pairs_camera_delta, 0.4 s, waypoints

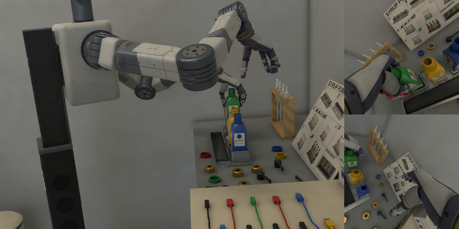R 286 -143 1348, 8 96 26, 86 -20 48, 96, tips 15 -12 123, 21 106 124, 4 106 125, -13 107 122, -28 104 102. L 251 -44 1649, 8 96 25, -100 7 5, 50, tips 14 -13 124, 20 -78 125, 4 -78 125, -13 -78 122, -28 -84 110. Base. Camera 587, -9 -96 -26

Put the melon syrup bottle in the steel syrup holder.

R: position x=-1 y=+0 z=+0 thumb thumb_x=+0 thumb_y=+0 thumb_z=+0 index index_x=+0 index_y=+0 index_z=+0 middle middle_x=+0 middle_y=+0 middle_z=+0 ring ring_x=+0 ring_y=+0 ring_z=+0 little little_x=+0 little_y=+0 little_z=+0 | L: position x=+2 y=+18 z=+5 rotation rx=+0.1 ry=+1.0 rz=+0.3 grip=-15 thumb thumb_x=+2 thumb_y=-41 thumb_z=-12 index index_x=+0 index_y=+24 index_z=-6 middle middle_x=+0 middle_y=+13 middle_z=-3 ring ring_x=+1 ring_y=+6 ring_z=-1 | base forward=+0 left=+0 turn_left=+0.0
